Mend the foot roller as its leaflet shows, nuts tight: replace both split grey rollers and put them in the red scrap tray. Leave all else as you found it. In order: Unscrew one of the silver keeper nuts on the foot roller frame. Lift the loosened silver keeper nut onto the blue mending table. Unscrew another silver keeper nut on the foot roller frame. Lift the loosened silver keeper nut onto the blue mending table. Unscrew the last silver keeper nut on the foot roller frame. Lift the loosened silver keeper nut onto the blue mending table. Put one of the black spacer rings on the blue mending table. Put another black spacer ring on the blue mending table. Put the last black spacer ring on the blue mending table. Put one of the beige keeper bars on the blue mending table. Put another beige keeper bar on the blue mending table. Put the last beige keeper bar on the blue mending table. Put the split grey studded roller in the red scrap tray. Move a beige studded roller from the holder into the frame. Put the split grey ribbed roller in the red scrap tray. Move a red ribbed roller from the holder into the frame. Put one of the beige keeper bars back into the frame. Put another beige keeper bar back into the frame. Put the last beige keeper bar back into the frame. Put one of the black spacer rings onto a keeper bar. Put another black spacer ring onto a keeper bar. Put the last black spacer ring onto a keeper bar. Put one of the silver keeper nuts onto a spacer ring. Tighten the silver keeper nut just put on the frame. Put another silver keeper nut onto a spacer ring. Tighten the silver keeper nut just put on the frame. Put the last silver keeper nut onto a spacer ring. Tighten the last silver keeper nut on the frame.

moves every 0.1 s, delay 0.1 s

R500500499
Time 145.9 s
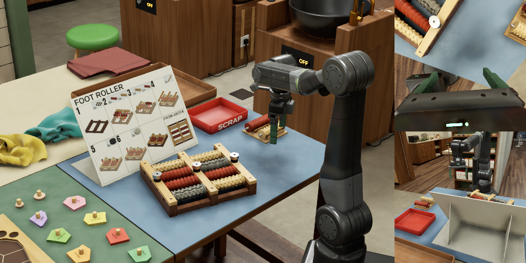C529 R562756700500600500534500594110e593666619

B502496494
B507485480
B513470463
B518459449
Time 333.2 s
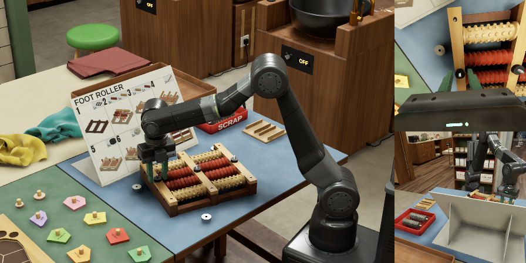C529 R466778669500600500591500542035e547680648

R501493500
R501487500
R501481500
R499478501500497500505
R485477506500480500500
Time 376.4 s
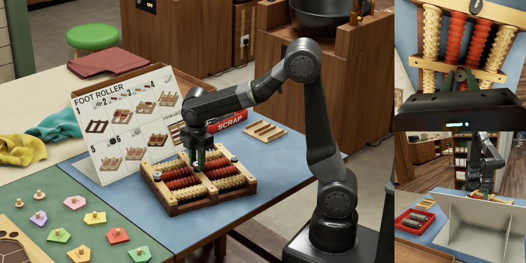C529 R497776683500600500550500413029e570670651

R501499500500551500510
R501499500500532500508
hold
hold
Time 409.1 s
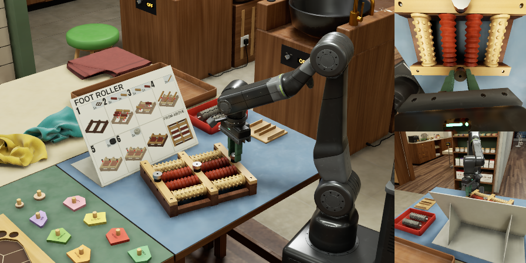C529 R528776697500600500469500595027e589666651

R500499500500555500500
R500499500500555500500
R500499500500555500500
R500499500500555500500
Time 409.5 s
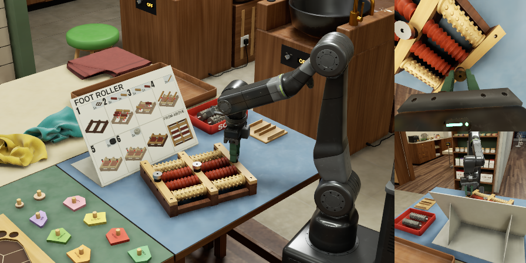C529 R528776697500600500541500591027e589666651

R500499500499555500500
R500499500499555500500
R500499500500555500500
R500499500500555500500
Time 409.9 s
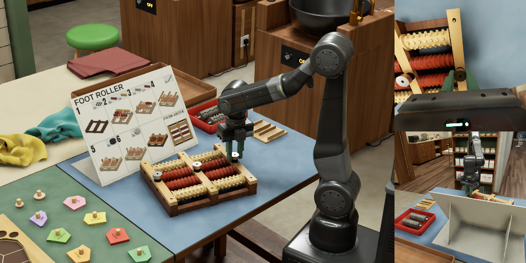C529 R528776697500600500598500520027e589666651

R500499500500555500500
R500499500500555500500
R500499500500555500500
R500499500500555500500
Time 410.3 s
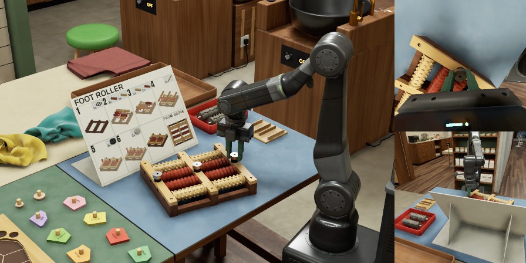C529 R528776697500600500580500440027e589666651

R501499500500555500500
R501499500500555500500
R501499500500555500500
R501499500500551500510
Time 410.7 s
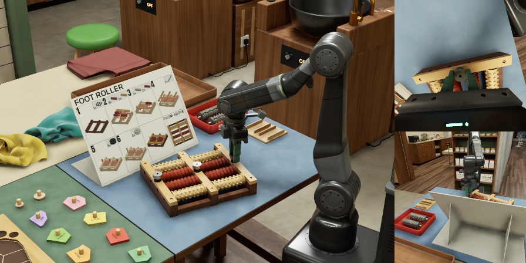C529 R528777697500600500508500400027e589666651

R501499500500532500500
hold
hold
R500500500500497500500
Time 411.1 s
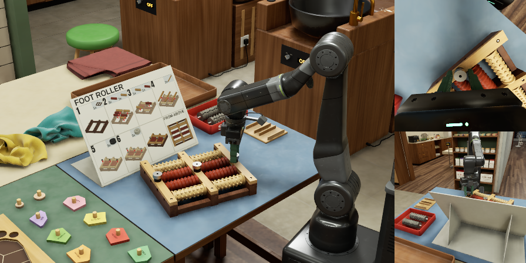C529 R528776697500600500480500402037e589666651

R500500500500478500500
R500500500500458500500
R500500500500451501500
R500500499500449501500
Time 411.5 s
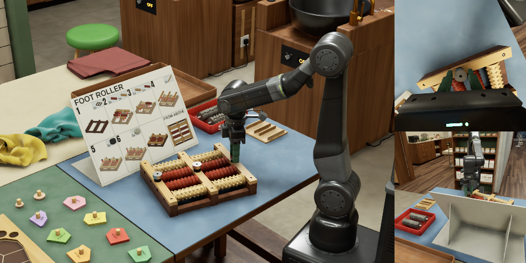C529 R527777697500600500531500405037e589666651

R501499499500449500500
R501499500500449500500
R500500500500449500500
R500500500500449500500
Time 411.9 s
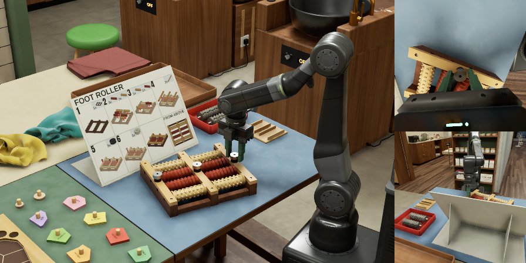C529 R528776697499600500589500455037e589666651

R500500500500449500500
R501500500500449500500
R501499500500449500500
R500499500500449500500
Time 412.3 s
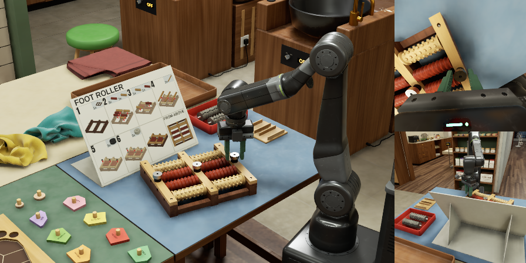C529 R528776697500600499595500532037e589666651

R500500500500449500500
R500500500501449500500
R501500500500449501500
R501499499500453500480
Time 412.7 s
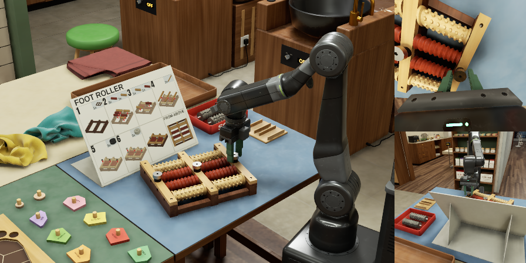C529 R528777697500600500545501589037e589666651

R500499500500471500500
R500500500500490500500
hold
hold
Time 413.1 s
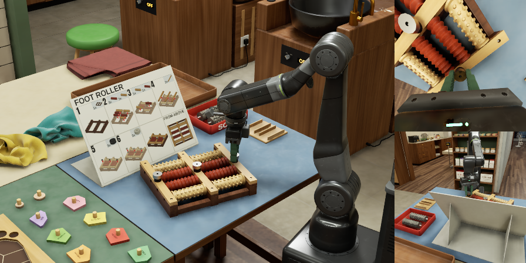C529 R528776697500600499520501598027e589666651

hold
R501500500500504500500
R501500500500524500500
R501500500500545500500
R501500500500554500500
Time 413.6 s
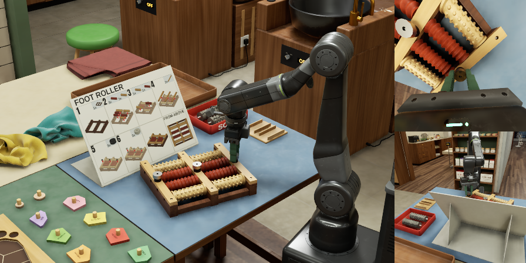C529 R528776697500600500544501590027e589666651

R501500500500555500500
R501500500500555500500
R501500500500556499500
R500500500500556499500
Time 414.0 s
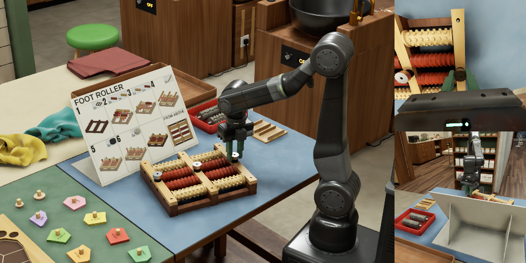C529 R528776697499600500597501526027e589666651

R500500500500556500500
R500500500499556500500
R500500500499555500500
R500500500499555500500
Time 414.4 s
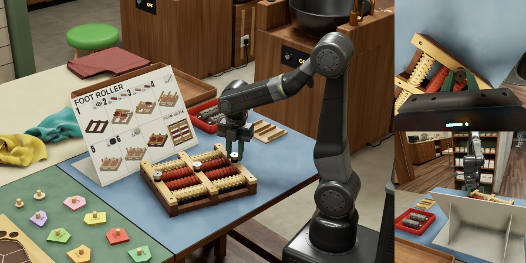C529 R528776697499600500583501444027e589666651

R500500500499552500500
R500500500499533500500
hold
hold
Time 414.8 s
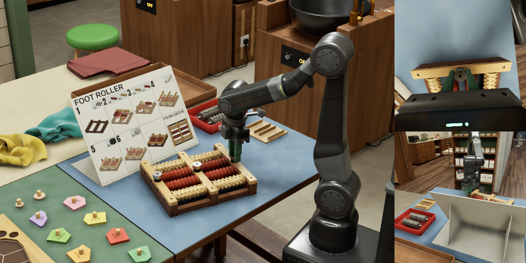C529 R528776697500600500538500407027e589666651

hold
R500500500500502500513
hold
hold
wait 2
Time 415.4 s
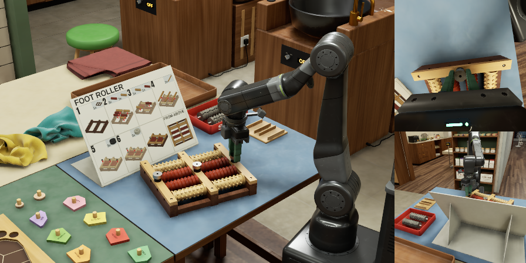C529 R528776697500600500537500407040e589666651

hold
hold
hold
R501485500
R502470499500500500540
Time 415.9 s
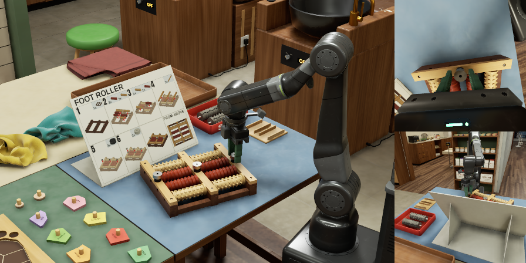C529 R528776697500600500536500407040e590666650

R507460494
R514456490
R522457485
R526463481
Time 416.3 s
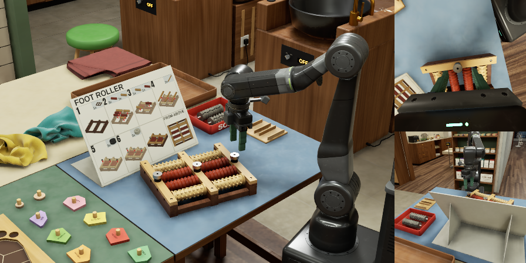C529 R532758694499600500536501407078e605665643

R525472482
R520481486
R511491493
R504498498
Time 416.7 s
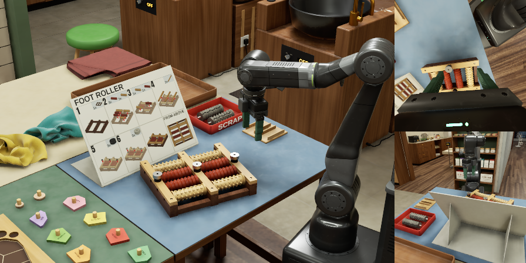C529 R542747687499600500536501407080e618666638

R500500500
hold
hold
hold
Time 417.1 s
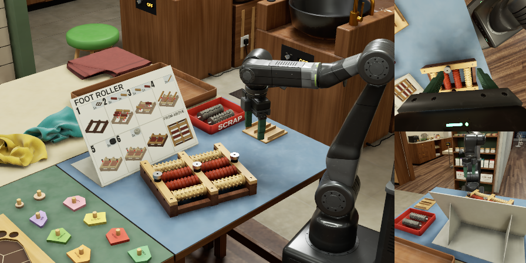C529 R542746687500600500536500407080e618666638

hold
R499501500
hold
hold
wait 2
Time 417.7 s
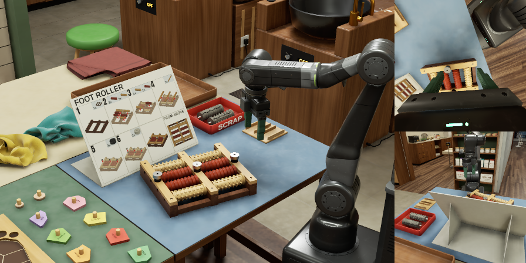C529 R542747687500600500536500407080e618666639

hold
hold
hold
hold
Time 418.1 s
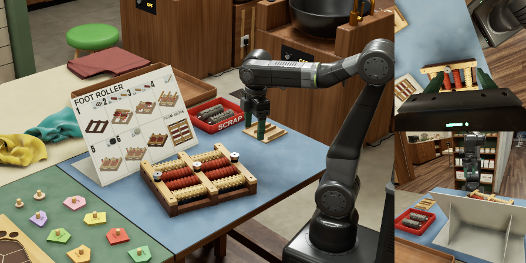C529 R542747687500600500536500407080e618666639

hold
hold
hold
hold
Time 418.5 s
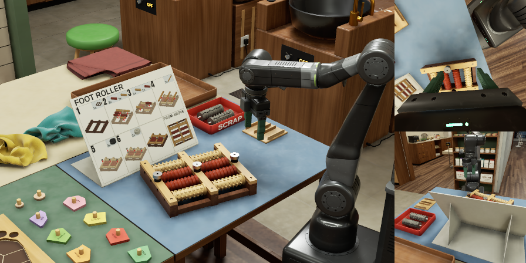C529 R542747687500600500536500407080e618666639

done
